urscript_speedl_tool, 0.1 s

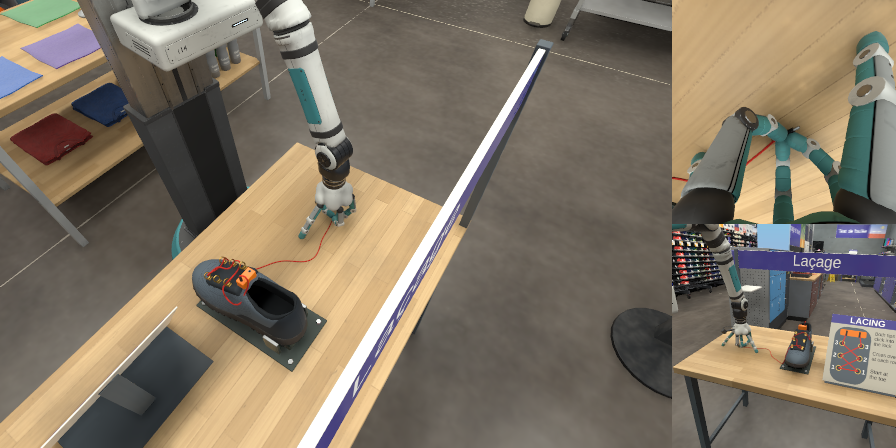R -4 845 665, 0 100 0, 83 0 -56, 2, tips 0 -8 134, 106 -34 135, 6 8 135, -6 6 134, -106 -34 135. Base. Camera 849, 0 80 61, 100 0 0

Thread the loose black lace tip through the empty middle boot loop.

speedl(in_tool([-0.059, -0.005, -0.070, 0.00, 0.00, 0.00]), a=5)
rq_move(255)
set_thumb([0.000, 0.000, 0.000])
set_index([0.000, 0.000, 0.000])
set_middle([0.000, 0.000, 0.000])
set_ring([0.000, 0.000, 0.000])
set_little([0.000, 0.000, 0.000])
set_base([0.000, 0.000, 0.00])
